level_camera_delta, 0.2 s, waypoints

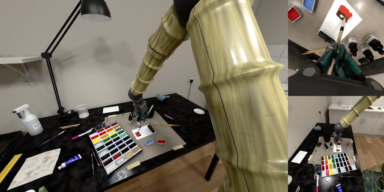R 3 456 623, 23 94 26, -75 0 67, 10. Base. Camera 561, 0 42 91, 100 0 0

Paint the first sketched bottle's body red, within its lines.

R485497503500500500490 B500500500
